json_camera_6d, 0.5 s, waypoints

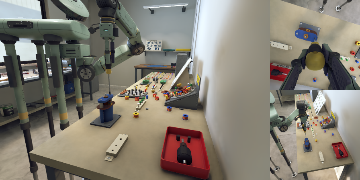R -120 -141 680, -1 97 26, 5 -26 97, 31. Base. Camera 331, 1 -96 -26
{"arm": {"position": [-0.120, -0.141, 0.680], "rotation": [-0.999, -0.021, 0.043, 0.047, -0.257, 0.965], "gripper": 0.031}, "base": [0.000, 0.000, 0.000]}

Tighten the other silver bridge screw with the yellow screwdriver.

{"arm": {"position": [-0.119, -0.136, 0.679], "rotation": [-0.387, -0.245, 0.889, 0.922, -0.091, 0.376], "gripper": 0.022}, "base": [0.000, 0.000, 0.000]}
